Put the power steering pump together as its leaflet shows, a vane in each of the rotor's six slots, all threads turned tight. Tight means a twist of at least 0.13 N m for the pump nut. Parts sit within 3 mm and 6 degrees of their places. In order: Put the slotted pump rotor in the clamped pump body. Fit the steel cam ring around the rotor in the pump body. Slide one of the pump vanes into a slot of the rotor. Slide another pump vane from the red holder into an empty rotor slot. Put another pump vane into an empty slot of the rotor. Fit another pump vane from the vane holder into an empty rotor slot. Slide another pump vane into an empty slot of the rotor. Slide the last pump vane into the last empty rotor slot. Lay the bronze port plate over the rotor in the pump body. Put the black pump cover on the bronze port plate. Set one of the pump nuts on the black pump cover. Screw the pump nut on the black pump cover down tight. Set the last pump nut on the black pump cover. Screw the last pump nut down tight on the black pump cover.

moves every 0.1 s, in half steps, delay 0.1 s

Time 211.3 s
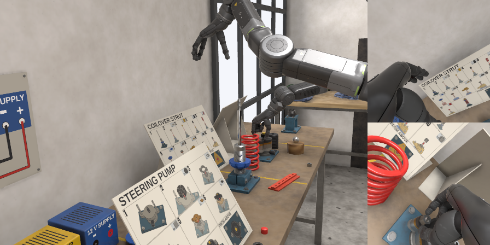C513 R584617641502600501403501524012t515528624i515566625m506544569r490541564l479539559e682554649 L526519579500600500588500453096t515512623i521394624m504394625r487393622l472396602e567517507

R500496500499422502500m500500502
R500494500499424502500m500500502
R498496499499424502500m500500502
R500496497499416502500m500500502e459530490
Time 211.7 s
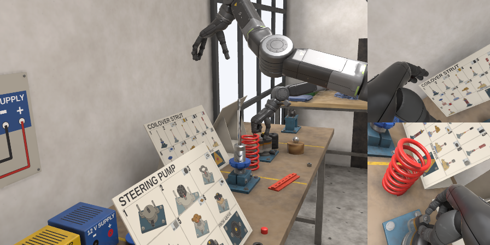C513 R584617642501600501404501473012t515528624i515566625m506544572r490541566l479539560e682553649 L526519579500600500588500453096t515512623i521394624m504394625r487393622l472396602e567517507

R500496497500404500500m500500502e440550479
R501498496499398502500m500500502
R501500496499400502500
R501498496500414500500
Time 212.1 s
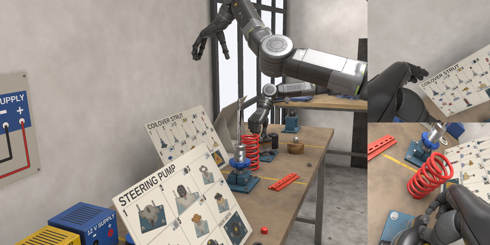C513 R583617641499600500444499417011t516528624i515566625m506543574r490541566l479539560e668561644 L526519579500600500588500453096t515512623i521394624m504394625r487393622l472396602e567517507

R500498497501448498500t499499501
R501498498501478498500
Rt499499501
hold
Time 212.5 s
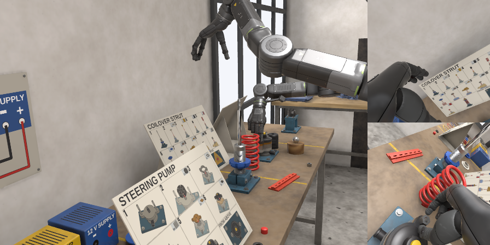C513 R583617641500600500465500406011t516529624i515566625m506544574r490541566l479539560e661561642 L526519579500600500588500453096t515512623i521394624m504394625r487393622l472396602e567517507

Rt499499500
R501500498500494500500t499505500i500496500
R501500498500482500500t500505500
R501500498500480500500i500496500
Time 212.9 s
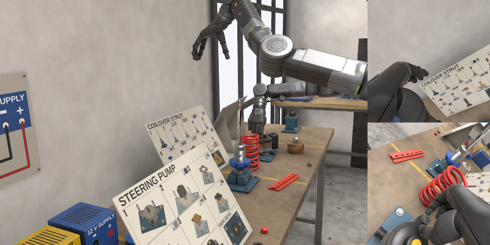C513 R584617641500600500467500405008t515531625i515564625m506544574r490541566l479539560e660561642 L526519579500600500588500453096t515512623i521394624m504394625r487393622l472396602e567517507

R500502497t500501500i500499500
R500500497502500501500t500505498i501495498m500500499l500500499
Rt501511496i502489496m500500497r500500497l500500497
R501498498500526500500t501516494i503484494l501500497
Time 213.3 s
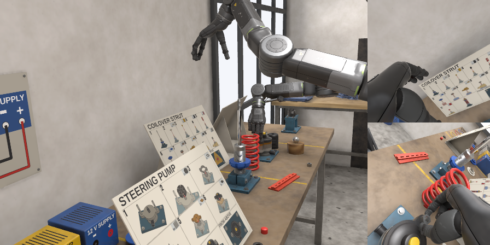C513 R583617641500600500474500404004t516534624i516562625m506544574r490541566l479539559e658561641 L526519579500600500588500453096t515512623i521394624m504394625r487393622l472396602e567517507

R501498498500558500500i502485495m500500497r500500497
R501498498500588500500m500500497r500500497l501501498
R503498497500602500500m500500497l500500498e596494528
R501498498500606500500m500500497r500500497l500500498
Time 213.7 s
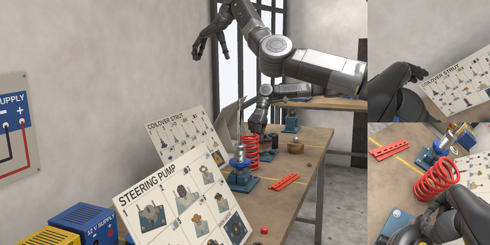C513 R584617641500600500438501422002t515535623i516562625m506544570r490541562l479540556e668562644 L526519579500600500588500453096t515512623i521394624m504394625r487393622l472396602e567517507

R500498497502600501500m500500497r500500497l500500498
R498498499500590503500
R500496497500586503500m500500497r500501497l500501498
R500498497500584500500
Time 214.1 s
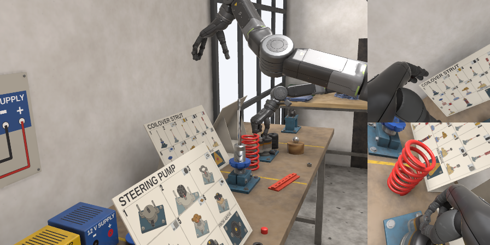C513 R584617641500600500403500475003t516535624i516561625m507544567r490540559l479540553e682559648 L526519579500600500588500453096t515512623i521394624m504394625r487393622l472396602e567517507

R500498497500584500500m500500497l500501498
R500498500500584500500
R500498500500594500500m500501498r499501499l500501499
R500498500500604500500
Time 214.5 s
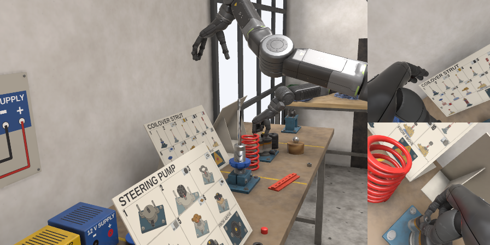C513 R584617641501600500405501530003t515535624i516561625m507544563r490541557l478541551e684559648 L526519579500600500588500453096t515512623i521394624m504394625r487393622l472396602e567517507

R500498500502616501500
R499498502503624500500
R499498502501630498500
R500498500501634498500
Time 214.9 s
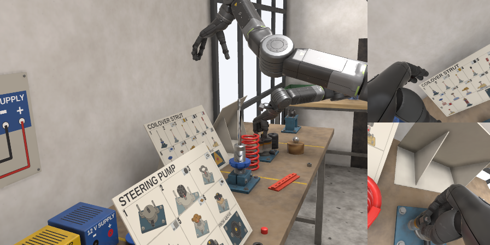C513 R583617641500600499452501588004t515534624i516560624m507545563r490542556l478542551e674566644 L526519579500600500588500453096t515512623i521394624m504394625r487393622l472396602e567517507

R500498500501630498500e391528447
R501498498501618498500e402504453
R501496498501590498500t502509498i501493498e424472473
R503496500501552498500t501501500i500499500
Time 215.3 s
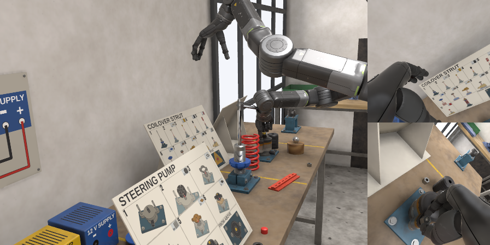C513 R583617641499600500532501595004t514533624i516560624m507545563r490542556l478542551e654571635 L525519579500600500588500453096t515512623i521394624m504394625r487393622l472396602e567517507

Rt501499500i500501500
Rt501499500e493486502
R501498498498480499500t501499500i500502500e504474514
R500498500500444500500t501499500i500502500
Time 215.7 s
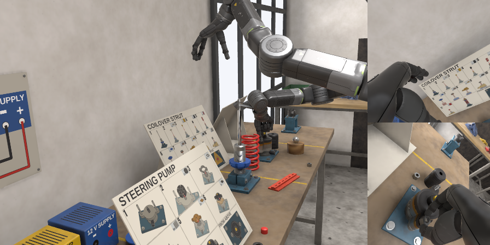C513 R584617641500600500545500589007t514531624i516561625m507545563r490542556l478542551e649567634 L526519579500600500588500453096t515512623i521394624m504394625r487393622l472396602e567517507

R501498498500406500500i500501500e565472543
R501498498500382500500
R503496497500374500500t500500499
R503496497500380500500
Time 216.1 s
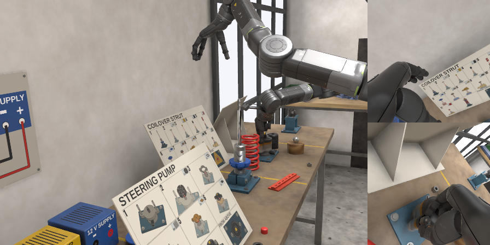C513 R583618641501600500485500599010t516529624i516563625m507545563r490542556l478542551e659562641 L526519579500600500588500453096t515512623i521394624m504394625r487393622l472396602e567517507

R503496497500406500500t499501499
R500496497499446502500t499499500m500500502r500499501l500499501
Ri500502501r500498503l500500503
Rt500498501i499503501m500499507r500499506l501498505
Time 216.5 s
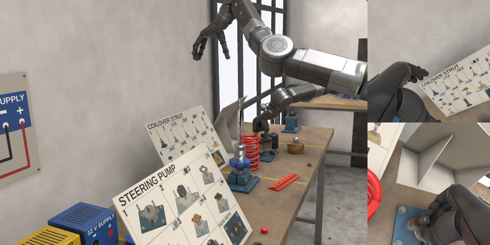C513 R584617642501600500436500577009t515529624i516563625m507545563r490541557l478541552e674558647 L526519579500600500588500453096t515512623i521394624m504394625r487393622l472396602e567517507

Rm500499504r500499505l500499503
Rm500499507l501498505
Rm499500505r500500502
Rm499500505r500500502
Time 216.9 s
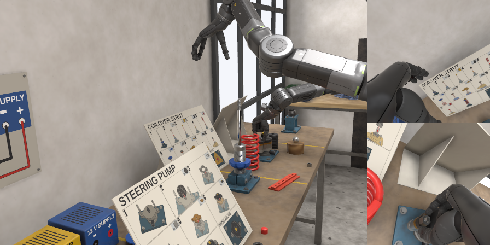C513 R583617641500600500436500577012t515528624i515566626m507543570r490540562l478539557e674558647 L526519579500600500588500453096t515512623i521394624m504394625r487393622l472396602e567517507

R501496498r500500502l500500502
Rm500500502r500500502
Rr500500502
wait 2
R501496496500498500500t500505500i500494500
R502496494500496500500
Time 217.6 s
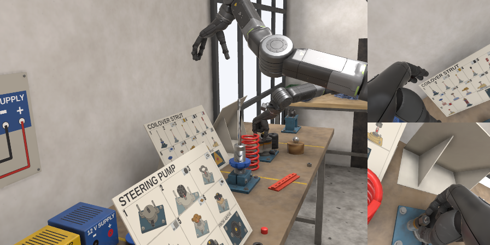C513 R584617642500600500436500577012t515528624i515566626m506543574r490540566l478539560e675558647 L526519579500600500588500453096t515512623i521394624m504394625r487393622l472396602e567517507

R502496494502498501500t500505500i501494500
R503498497502502501500i500498500
R501498498500504500500t501506498i502492497m500500499r500500499l501500499
R500498497500512500500t501512496i502486495m500500497r500500497l501500497
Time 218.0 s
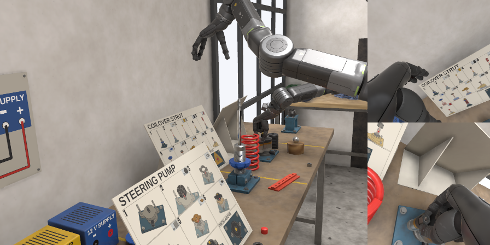C513 R584617641500600500436500577005t515532625i515562626m506543574r490540566l478539560e675558647 L526519579500600500588500453096t515512623i521394624m504394625r487393622l472396602e567517507

R500498497500550500500t502516494i503482493
R501498496500594500500m500500497r500500497
R501496496501622498500m500500497r500500497l501501497e400528462
R500496497501624498500t502512497i502487496r500500498l501500498
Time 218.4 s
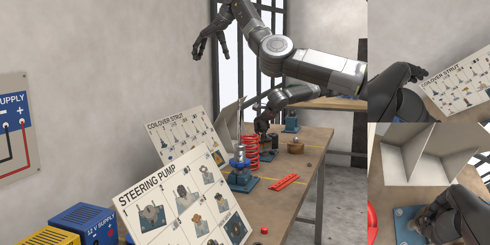C513 R584617641499600499471501596003t515533624i516560625m506544571r490540563l479539557e668561645 L526519579500600500588500453096t515512623i521394624m504394625r487393622l472396602e567517507

R501496496501586498500t501504499i501496499m500500501r500500501l500500501
R501496496501542498500t501500500i500501500
R503496497t502499500i500501500
R501496498500492500500t502498500i499502500
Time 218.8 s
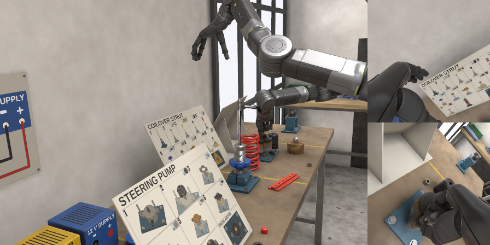C513 R584617641500600500520500598006t513532624i516562626m506544571r490540563l479539557e654565638 L526519579500600500588500453096t515512623i521394624m504394625r487393622l472396602e567517507

R501498498500450500500t501498500i499502500
R501498498500406500500t500497500i499503500e572474538
R501498498500378500500
R503496497500368500500i500503500m500500501r500500502l500500501
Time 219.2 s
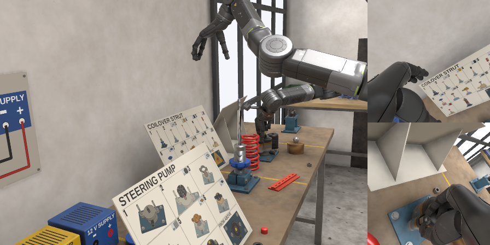C513 R583617641501600500481500598009t514529624i515564626m506544572r490540563l479539557e661563641 L526519579500600500588500453096t515512623i521394624m504394625r487393622l472396602e567517507

R503496497500366500500t501499500m500500502e600466530
R503496497499370502500l500500502e585458523
R500496497499386502500t501499500r500500501
R501496498497404503500m500500501
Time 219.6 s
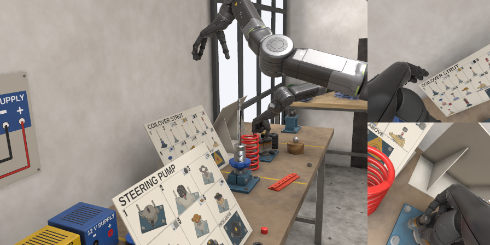C513 R584617641502600500413502549012t515528624i515566626m506544573r490540565l478539559e679556648 L526519579500600500588500453096t515512623i521394624m504394625r487393622l472396602e567517507

R500496497499416502500
R500496500500422503500
R500496500500424503500
R500496500499424502500
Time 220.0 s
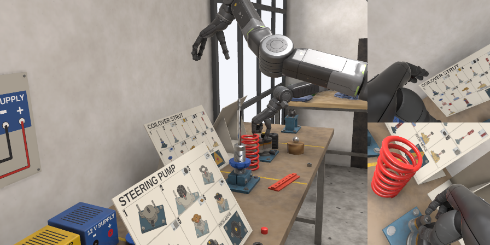C513 R584617641501600501401501489012t515528624i515566626m506544574r490540565l478539559e683552649 L526519579500600500588500453096t515512623i521394624m504394625r487393622l472396602e567517507

R500496497499430502500
R498496496499454502500e481504498
R501496496499480502500
hold
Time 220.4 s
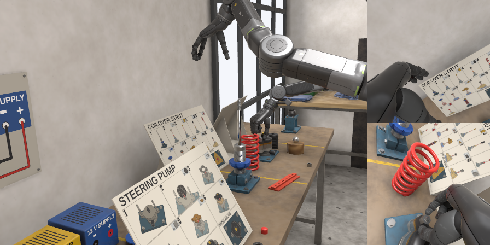C513 R584617641500600500409500458012t515528624i515566626m506544574r490540565l478539559e680553649 L525519579500600500588500453096t515512623i521394624m504394625r487393622l472396602e567517507

hold
R501498498500496500500
R498500499500482500500
R498502499500466500500t500502501i500497500
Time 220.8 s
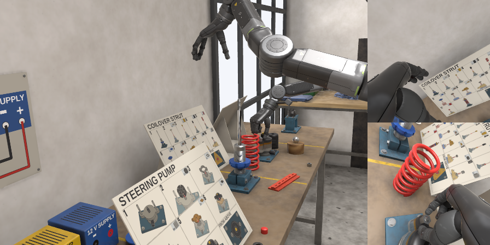C513 R584617641500600500411500454012t516528624i515566626m506544574r490540565l478539559e679554648 L526519579500600500588500453096t515512623i521394624m504394625r487393622l472396602e567517507

R500502497502470501500t499504501i500494500
R501502498502484501500t499504500
Rt499506500i500495500
R501500498500502500500t500504499i501495499
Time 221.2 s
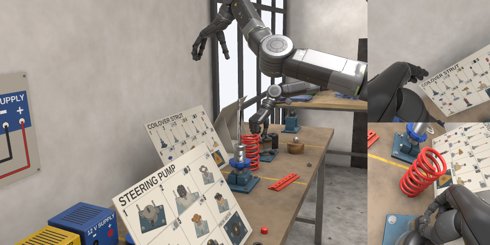C513 R583617641499600500418500442006t515532625i515562626m506544574r490540565l478539559e677555648 L526519579500600500588500453096t515512623i521394624m504394625r487393622l472396602e567517507

R501500498501504498500t501514496i503485495m500500498r500501498l501500498
R501500498501510498500t502523491i504476490m500500497r500500497
R501500498500532500500t501519493i503480492m500500497l501500497
R503500497500560500500t501521492i503478491m500500497r500500497
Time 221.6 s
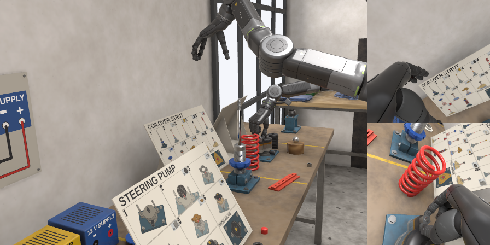C513 R583617641500600500416500446003t515534624i516560626m506544572r490540563l479539558e677555648 L526519579500600500588500453096t515512623i521394624m504394625r487393622l472396602e567517507

R501498498500574500500t502519493i503480492m500500497r500500497l501500498
R500498500500566500500t505519493m500500497l500500498
R502498501500554503500t507518494i503481493m500500497r500500497l500500498e513484503
R502498501502548501500t509518494i503482493m500500497l500500498
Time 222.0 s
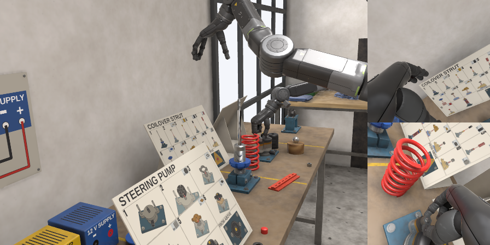C513 R583618641500600500401500490003t510533624i516559625m507544568r490540560l479539555e683552649 L526519579500600500588500453096t515512623i521394624m504394625r487393622l472396602e567517507

R502498501502548501500i503483494m500500497r500501497l500501498
R502498501500548500500t509517495i503484495m500500497l500501498
R503498500500548500500t508513496i502488496m500500497l500501498
R503498500500548500500t508514496i502487495r500501499
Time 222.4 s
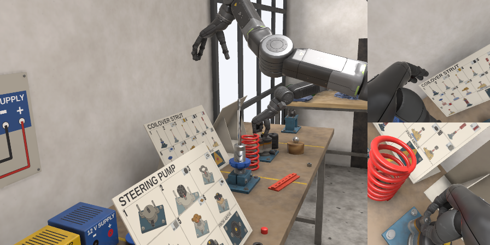C513 R583618641500600500401500517003t512533624i517559626m507544565r490540557l479540552e683551649 L526519579500600500588500453096t515512623i521394624m504394625r487393622l472396602e567517507

R501498498501548498500m500501498l500501499
R501498498501548498500i501486495r499501499
R501498498500542500500t509516495i501485495r499501499
R501498498500526500500t510518494i501483494r499502499
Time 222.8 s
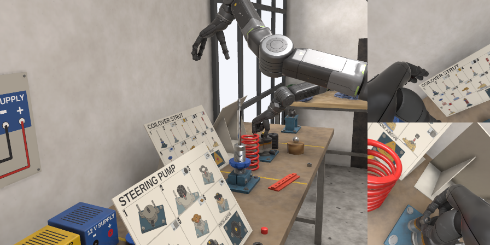C513 R583618641500600500411500546004t511533624i517559625m507545563r490541556l478541551e681553649 L526519579500600500588500453096t515512623i521394624m504394625r487393622l472396602e567517507

R503498500500512500500t507512497i500489497r500501500
Rt502503499i500497499r500499500
Rt501499500i501501500
Rt501499500i501501499r500499500
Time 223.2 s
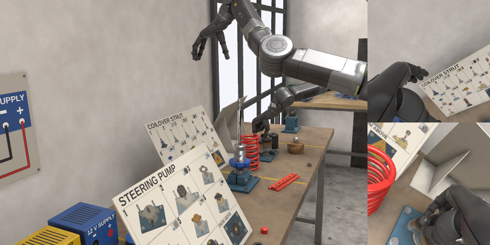C513 R583618642500600500416500554006t511532624i516561626m507545563r490542556l478541551e680554648 L526519579500600500588500453096t515512623i521394624m504394625r487393622l472396602e567517507

Rt500498500i500501499
Rt500497500i500501500
Rt501495500i499504500m500499503r500500502l500499501
Rt502497500i499504500m500499506r500499504l500499503
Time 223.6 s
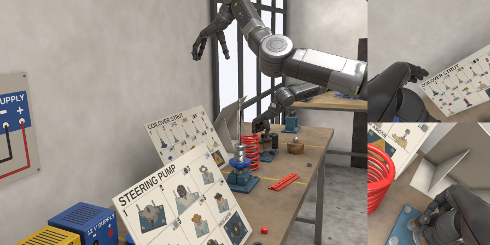C513 R584618642500600500416500554009t511530624i517563626m507545563r490541556l478541551e680554648 L526519579500600500588500453096t515512623i521394624m504394625r487393622l472396602e567517507

Rt503498500r500499507
Ri499501500m500500506l501498506
Rm500500502l501500503
Rm500500502r500500502l500500503
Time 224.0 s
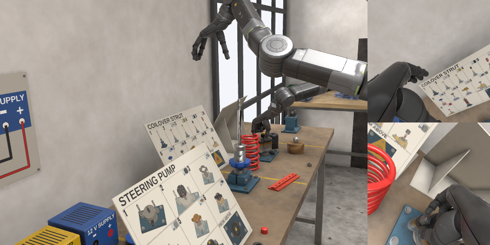C513 R584618641500600500416500554013t514527624i515567626m507544570r490540563l478539557e680554648 L526519579500600500588500453096t515512623i521394624m504394625r487393622l472396602e567517507

R498496496m500500502r500500502l500500502
Rr500500502l500500502
Rm499500502
Rm499500502r500500501l501500501
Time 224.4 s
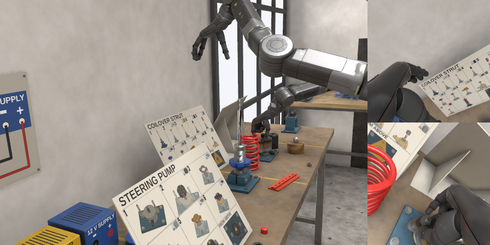C513 R583618641500600500416500554013t514527624i515567626m506544572r490540566l478540559e679554648 L526519579500600500588500453096t515512623i521394624m504394625r487393622l472396602e567517507

hold
Rm500500502
R503488497
R503474497500498500500t501498501i500501500
R507460498502488501500
R514454499502474501500
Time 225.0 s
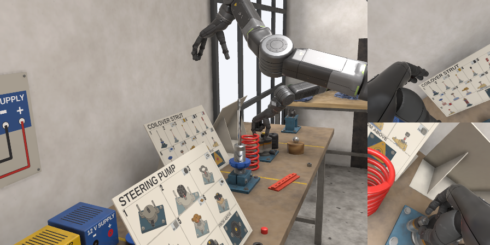C513 R584614641500600500414500551015t515526625i515568626m506544574r490540566l479539559e681553649 L526519579500600500588500453096t515512623i521394624m504394625r487393622l472396602e567517507

R525462498500460500500t500499500e541470507
R536476491500448500500
R548496480500440500500
R557510469500438500500
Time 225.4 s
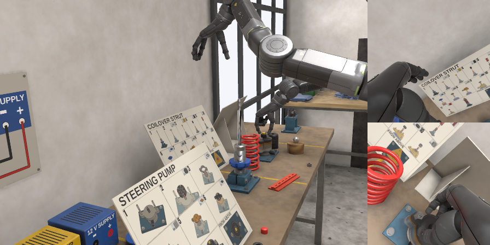C513 R589609640500600500404500527016t515525625i515568626m506544574r490540566l479539559e687549650 L526519579500600500588500453096t515512623i521394624m504394625r487393622l472396602e567517507

R563524458500438500500
R568534452500440500500
R572538448500438500500
R572540448500438500500
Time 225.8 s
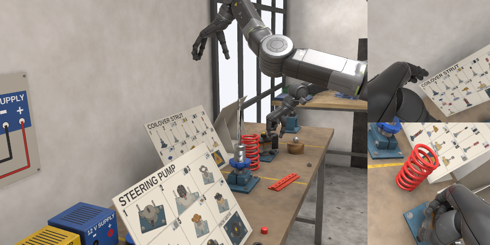C513 R601614633500600501401500487016t515525625i515568626m506544574r490540566l479539559e698548649 L526519579500600500588500453096t515512623i521394624m504394625r487393622l472396602e567517507

R570540446500438500500
R570540446498438499500
R572540448498438499500
R572540448500438500500
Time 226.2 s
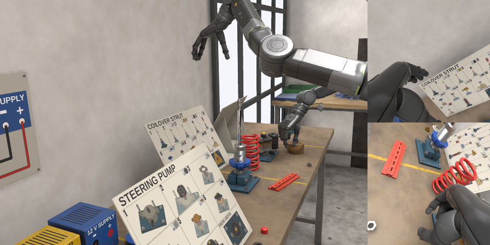C513 R615622623500600500415500448016t515525625i515568626m506544574r490540566l479539559e705548648 L526519579500600500588500453096t515512623i521394624m504394625r487393622l472396602e567517507

R568538449500442500500
R562534453500446500500
R549526463500456500500
R533516475500470500500
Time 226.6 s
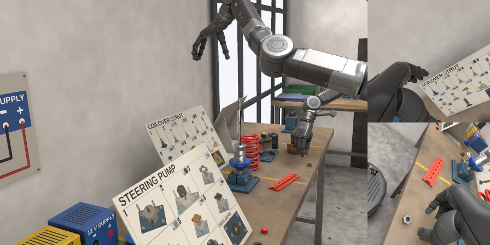C513 R628630613499600500442500418016t515525625i515568626m506544574r490540566l479539559e708550647 L526519579500600500588500453096t515512623i521394624m504394625r487393622l472396602e567517507

R519508487500484500500
hold
hold
R500498497
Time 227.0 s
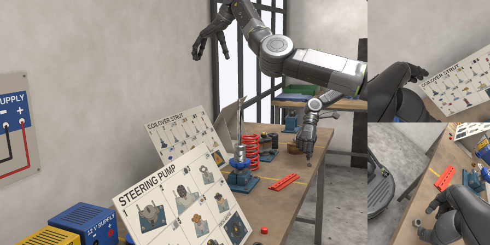C513 R630632612499600500448500415016t515525625i515568626m506544574r490540566l479539559e709550647 L526519579500600500588500453096t515512623i521394624m504394625r487393622l472396602e567517507

hold
R500500497e493494502
R501510496501502498500
R501522496501504498500
R503532497500504500500
R501532498
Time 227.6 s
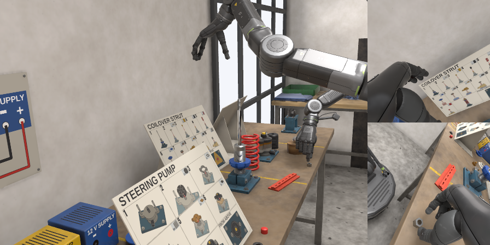C513 R630634612500600500447500415016t515525625i515568626m506544574r490540566l479539559e707550648 L526519579500600500588500453096t515512623i521394624m504394625r487393622l472396602e567517507

R501526498
R500518497
hold
hold
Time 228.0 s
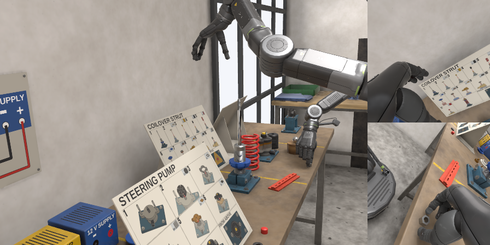C513 R630640612500600500446500416016t515525625i515568626m506544574r490540566l479539559e706552648 L526519579500600500588500453096t515512623i521394624m504394625r487393622l472396602e567517507

R501498498t500503500i500498500
Rt500507500i500494500
hold
Rt500506500i500494500
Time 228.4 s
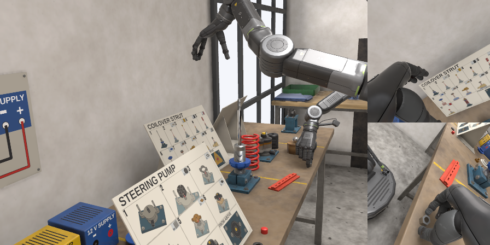C513 R630640612500600500446500416011t515529625i516565626m506544574r490540566l479539559e705553648 L526519579500600500588500453096t515512623i521394624m504394625r487393622l472396602e567517507

Rt500502499i500498499
Rt500507498i501492498m500500499r500500499l500500499
Rt501513496i502487496m500500497r500500497l500500497
Rt501516495i502485495
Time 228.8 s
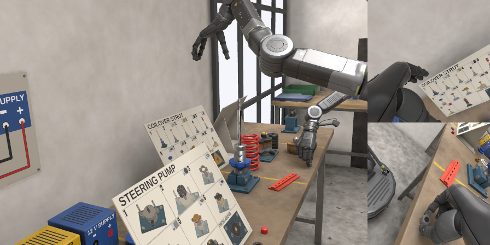C513 R630640612500600500446500416004t515533624i516560625m506544573r490540565l479540558e705553648 L526519579500600500588500453096t515512623i521394624m504394625r487393622l472396602e567517507

Rm500500497r500500497
Rm500500497r500500497l501501498
Rm500500497l501501498
Rm500500497r500500497l501501498
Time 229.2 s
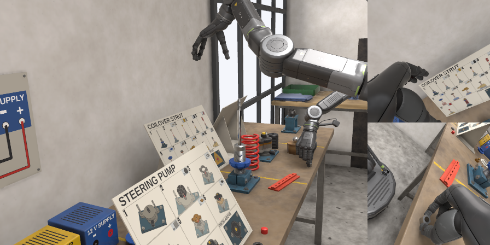C513 R630640612500600500446500416004t515533624i516560625m506544570r490540562l479540556e705553648 L526519579500600500588500453096t515512623i521394624m504394625r487393622l472396602e567517507

Rm500500497r500500497l500500498
hold
R501494498m500500497r500501497l500500498
R501482498
R499468502t502514496m500500497l500501498
